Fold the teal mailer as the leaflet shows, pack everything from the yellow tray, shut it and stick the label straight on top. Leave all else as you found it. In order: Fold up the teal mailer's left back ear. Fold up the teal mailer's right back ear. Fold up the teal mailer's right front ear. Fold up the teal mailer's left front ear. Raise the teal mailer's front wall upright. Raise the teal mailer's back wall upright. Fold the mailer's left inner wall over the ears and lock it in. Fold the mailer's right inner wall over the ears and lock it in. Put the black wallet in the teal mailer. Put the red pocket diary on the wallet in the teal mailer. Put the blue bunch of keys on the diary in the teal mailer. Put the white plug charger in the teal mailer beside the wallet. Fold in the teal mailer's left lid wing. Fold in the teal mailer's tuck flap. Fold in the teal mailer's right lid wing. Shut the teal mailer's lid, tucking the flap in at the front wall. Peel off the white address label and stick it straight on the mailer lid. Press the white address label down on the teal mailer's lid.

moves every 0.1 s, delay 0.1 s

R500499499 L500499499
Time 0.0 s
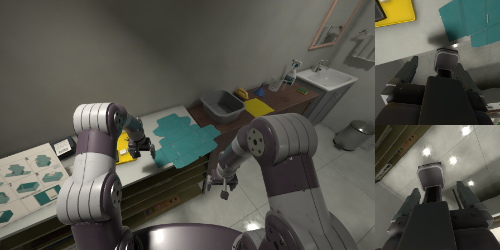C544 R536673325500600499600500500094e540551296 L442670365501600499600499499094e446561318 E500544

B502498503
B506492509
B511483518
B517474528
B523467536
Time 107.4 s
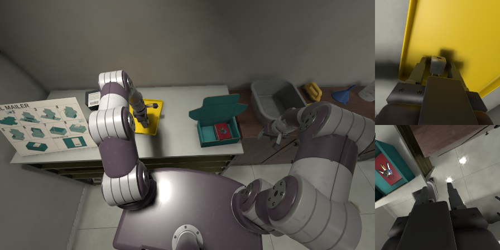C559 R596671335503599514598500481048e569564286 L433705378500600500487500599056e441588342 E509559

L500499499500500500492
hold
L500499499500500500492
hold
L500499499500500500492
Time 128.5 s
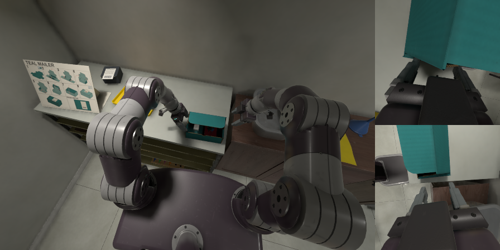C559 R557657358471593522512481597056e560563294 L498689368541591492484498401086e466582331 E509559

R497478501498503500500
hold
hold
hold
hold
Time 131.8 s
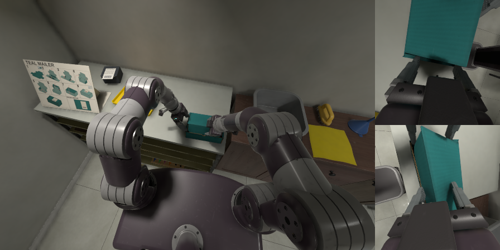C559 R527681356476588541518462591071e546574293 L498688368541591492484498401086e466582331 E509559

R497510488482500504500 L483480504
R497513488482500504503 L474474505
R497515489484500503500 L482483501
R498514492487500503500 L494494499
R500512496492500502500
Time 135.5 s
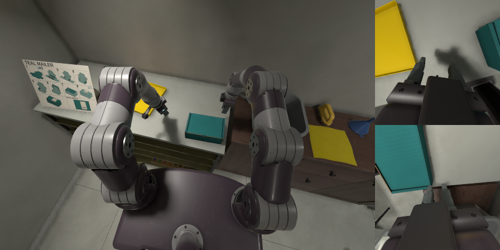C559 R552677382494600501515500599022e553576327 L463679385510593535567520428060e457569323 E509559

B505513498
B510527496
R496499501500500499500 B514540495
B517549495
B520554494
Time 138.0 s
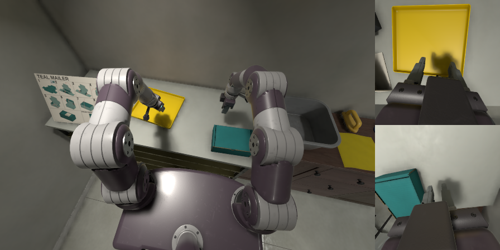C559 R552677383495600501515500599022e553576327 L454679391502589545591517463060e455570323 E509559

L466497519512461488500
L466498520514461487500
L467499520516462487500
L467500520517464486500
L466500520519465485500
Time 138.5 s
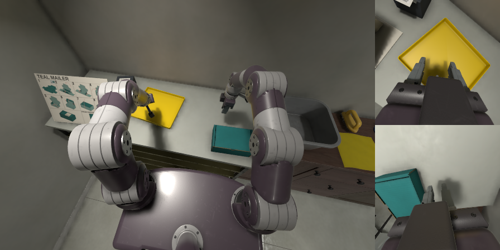C559 R551677383495600501515500599022e553576327 L437679402485579559596497528060e451580322 E509559

L466500520521466485500
Re500500501 L467501519522468484500e496534501
Re500499501 L467502520524469483500e494532507
Re500499501 L467502520526471483500e494533510
Re500500501 L467503521529472483500e494536511
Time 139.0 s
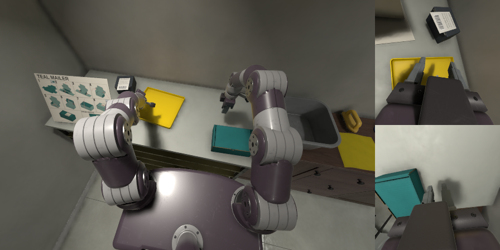C559 R551677383495600501515500599022e553575328 L419680413465562570556454569060e448596321 E509559

Re500500501 L467503520531474483500e493537515
L468504520533476482500
L469504520534478483500
Re500501501 L471504517533482484500e491535523
Re500500501 L476503514529486487500e491525525
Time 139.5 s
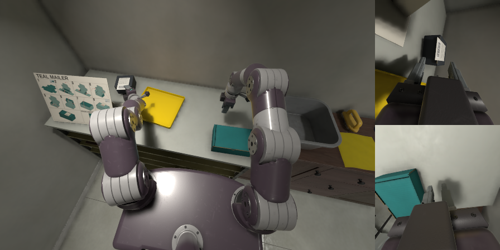C559 R552676383495600501515500599022e553574328 L401682425446535576503410543060e444617328 E509559

Re500500502 L487501508518493493500e495518514
L497500501507498498500
hold
hold
hold
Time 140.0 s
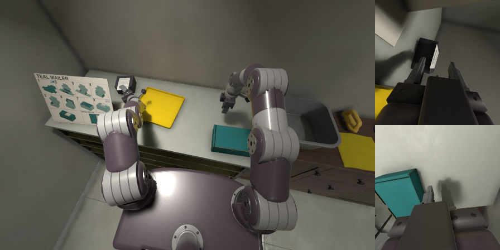C559 R552677382495600501515500599022e553574328 L394684429439521576487402516060e441625334 E509559

hold
Re500501501 L493504511500501500474e495511509
Re500500501 L486508522500502500500e490520515
Re500500501 L486508520e490519514
Re500501502 L490503512e494513508
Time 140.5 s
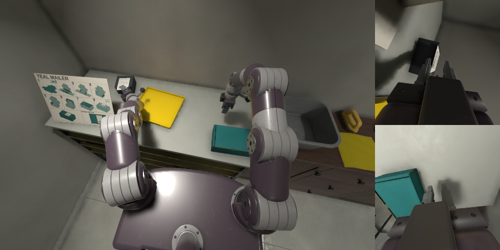C559 R551677382495600501515500599022e553574328 L391686434440521577487402517034e439629338 E509559

L496500505
hold
L501498498
L500498498500500500466
hold
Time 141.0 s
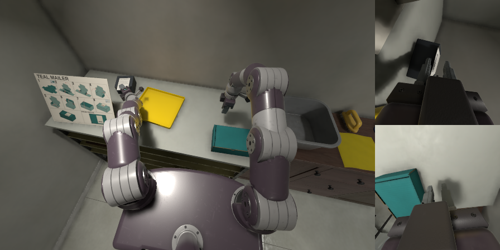C559 R552677382495600501515500599022e553574329 L388687437440521577487402517033e437632339 E509559

hold
L501496499
L501497499
L501488502
L500478506
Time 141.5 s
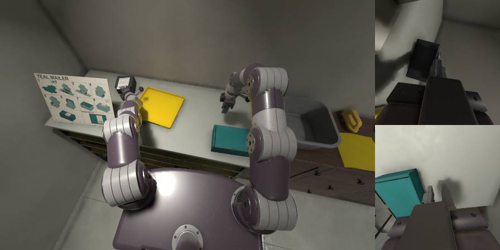C559 R552677382495600501515500599022e553574328 L388687437440521577487402517000e437632339 E509559

L500468508
L501461508
L501458502
L501461496
L501474495
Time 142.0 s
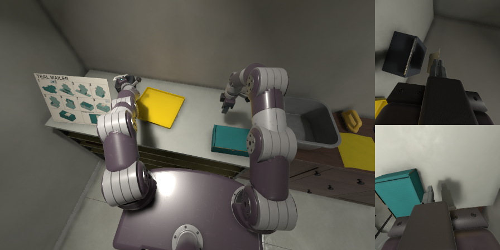C559 R552677382495600501515500599022e553574328 L388669441440521577487402517000e437618341 E509559

hold
L500499498
hold
B500499500
B496493500
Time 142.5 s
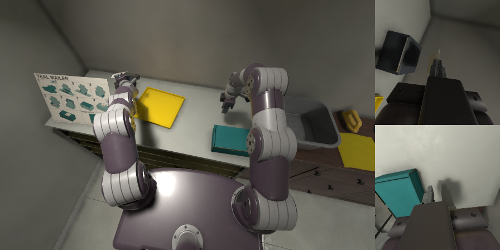C559 R552677382495600501515500599022e553574328 L388665440440521577487402517000e437612340 E509559

B490481499
B483468499
B477458499
B473451498
L502497497 B473449498
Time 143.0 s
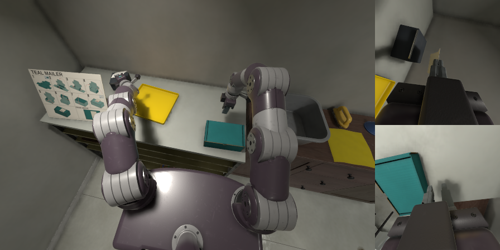C559 R553677382495600501515500599022e552574329 L389665440440521577487402517000e436611341 E509559

B474451499
B477457499
B482466499
B489478499
hold
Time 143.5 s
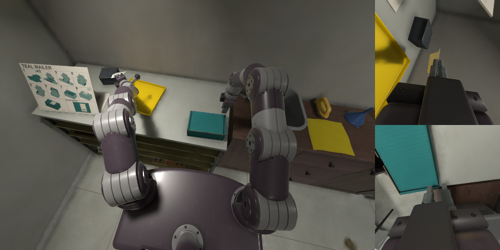C559 R551677383494600501515500599022e550574330 L388664441440521577487402517000e435612342 E509559

hold
hold
hold
hold
hold
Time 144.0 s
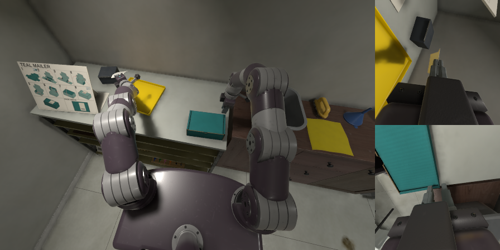C559 R552677382495600501515500599022e554574328 L388665440440522577487402517000e438612340 E509559

hold
hold
hold
hold
L519498489
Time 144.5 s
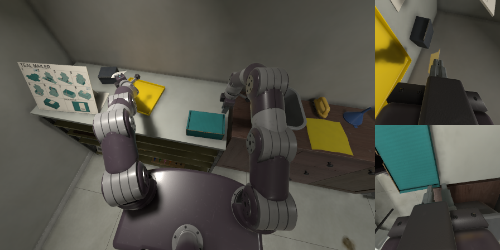C559 R552677382495600501515500599022e553574328 L388665440440521577487402517000e438612340 E509559

L539498478
L551497472499501501500
L556498470497502501500
L558500469496502501500
L558500468496503502500
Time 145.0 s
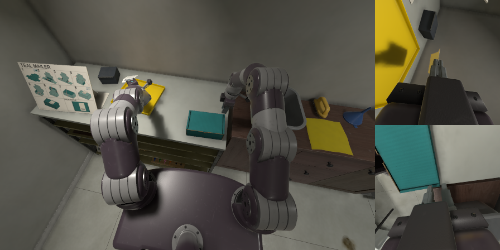C559 R551677382495600501515500599022e553574329 L410665428442523578488403520000e447601336 E509559

L558500469495503502500
L558500469495503502500
L558499468495503502500
L558499468496503502500
L558500469496502502500
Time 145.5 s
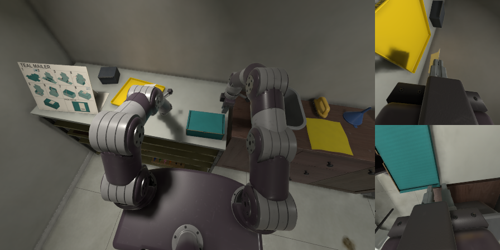C559 R551677382495600501515500599022e553574329 L441665411446528579493405529000e464591329 E509559

L558500469495502502500
L558500469495503502500
L559500468495503502500
L558500468495503502500
L558499469495503502500
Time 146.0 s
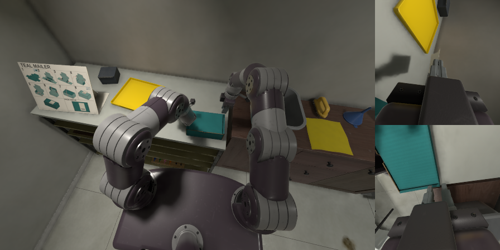C559 R551677383495600501515500599022e552574329 L472665395449533579499407538000e483586320 E509559

L558500468495503501500
L558500468495503501500
L558500468495503502500
L558499469495503502500
L558500469496503501500
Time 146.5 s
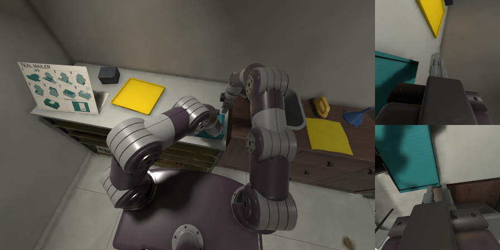C559 R551677383495600501515500599022e552574329 L500665380452537579504411545000e500584310 E509559

L557500469496503501500
L552500471
L543499476
L525499485
hold
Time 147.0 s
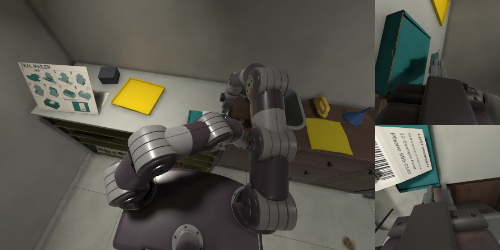C559 R551677383495600501515500599022e552574329 L529665364454540579508413549000e514589300 E509559

hold
hold
hold
L500499499
L499502497
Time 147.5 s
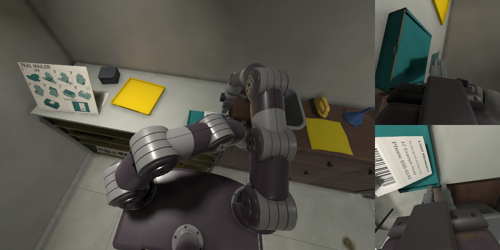C559 R551677383495600501515500599022e552574329 L530666364454541579508413549000e516589299 E509559

L496507494500501499500
L495512493500502499500
L496515495
R488501496 L498519494
R469505492 L499523491
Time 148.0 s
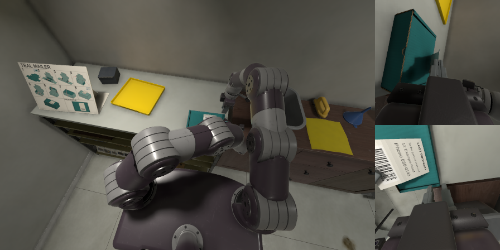C559 R551677383495600501516500599022e552574329 L529671362456541580508413549000e516592298 E509559

R455507489 L498526490
R451507488 L497528491e501526497
R461506490e485505497 L498522494e498523497
R481502494e490502500 L499510497
L500501499
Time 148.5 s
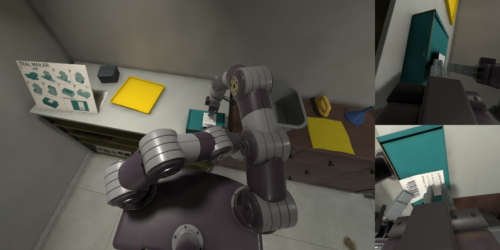C559 R531678378495600501516500599022e541573327 L529682358456541580508413549000e518601296 E509559

hold
hold
hold
hold
L499498498
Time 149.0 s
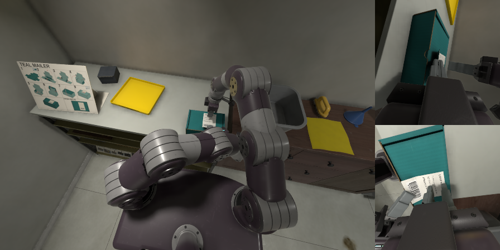C559 R531679378495600501515500599022e540573328 L528683358455541580508413549000e518602296 E509559

R499499499
hold
hold
R499508498
R499517498
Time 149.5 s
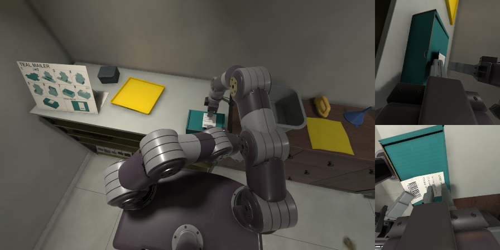C559 R531680378495600501515500599022e540573328 L528683358456541580508413549000e518602296 E509559

R499519498
R499514499 L499499499
R499507499
hold
hold
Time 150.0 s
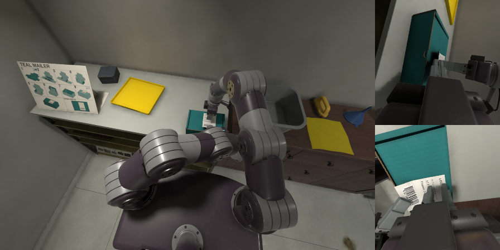C559 R531686378495600501515499599023e540578330 L528683358456541580508413549000e518602297 E509559

L499500499499500500513
hold
L499499499
hold
hold
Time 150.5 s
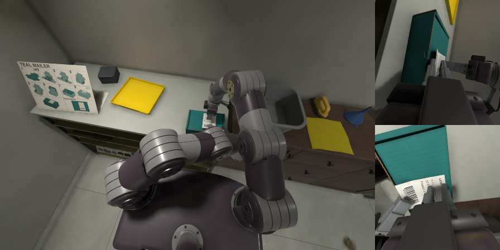C559 R531686378495600502516499599022e540578330 L528683358456541579508413549013e517602297 E509559

Re499503501 Le495504498
Re500502501 Le492507497
L499496493500500499507
L499490480
L491488474
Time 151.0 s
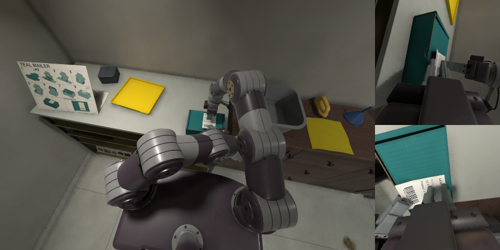C559 R531686378495600502516499599022e540578330 L528682356456542579507413550020e515603295 E509559

L472490479
R499500498e501503502 L453492487500499501520e477479494
R499491496e500494497 L439493494
R498484490 L436493498
R496482478e500488495 L441493498e477480506
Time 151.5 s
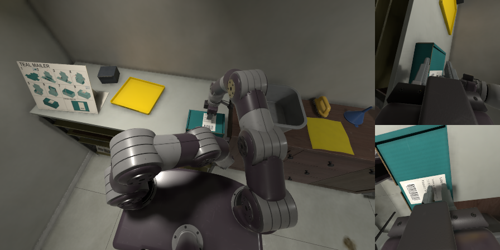C559 R531684377495600501515500599022e540576329 L508677348456542580508414550040e506592290 E509559

R495490469e497479486 L455495497e485485506
R495500466 L477497498e493495504
R496510472 Le499499502
R498519484 L499500500500500500500
R500518494
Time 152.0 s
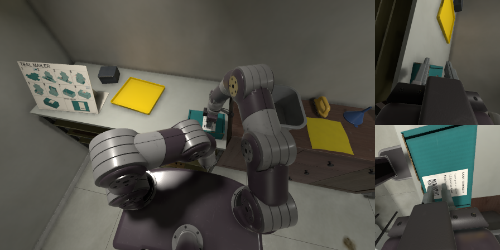C559 R528684363495600501515499599022e538568324 L493675348456541579508413549040e499586292 E509559

R500510498
hold
hold
hold
hold
hold
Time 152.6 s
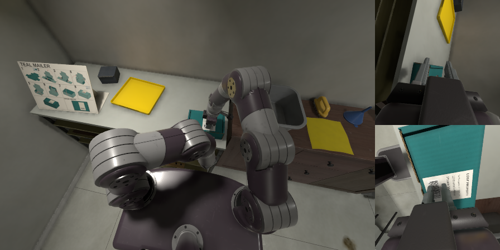C559 R529687363495600502515499599022e538570325 L493676348456542580508413549040e499586293 E509559

hold
L500500500
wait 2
R502484499499499502500
R509467499499499503528
R529466501500500504500
R550477500500500505500
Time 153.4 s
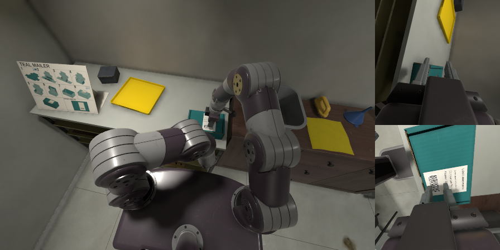C559 R530680362493600501515500599030e540565322 L493676348456542579507413550040e499586292 E509559

R562484502501500505500 L501499499
R564488503501500505500
R559490502500500504500
R549491501500500503500
R528494500
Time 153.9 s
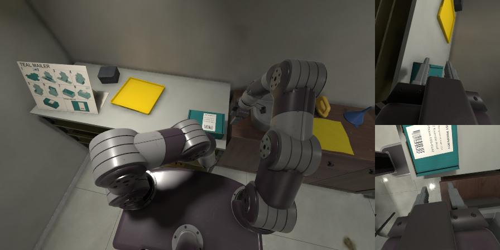C559 R560672364484599502515500599050e561561319 L493676348456542580508413550040e499586292 E509559

hold
hold
R499499500
hold
hold
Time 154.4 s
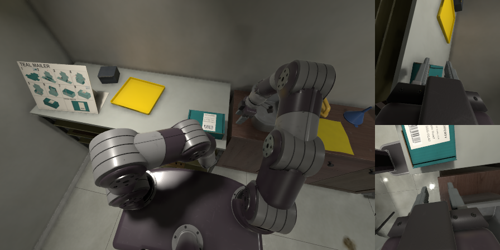C559 R567671364482598502515500599050e566561318 L493676348456542580508413549040e499586292 E509559

hold
hold
hold
hold
hold
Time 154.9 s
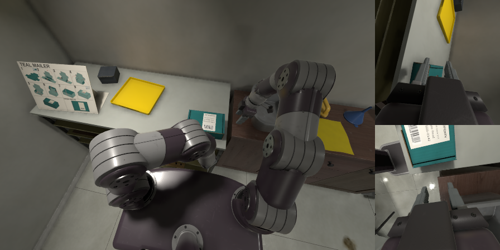C559 R567671364483598502515500599050e566561318 L493676348456542580508413549040e499586292 E509559

R499499499
hold
hold
hold
hold
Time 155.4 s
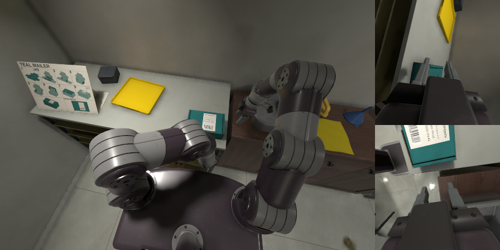C559 R567671364483598502515500599050e565561318 L493676348456542580508413549040e499586292 E509559

done
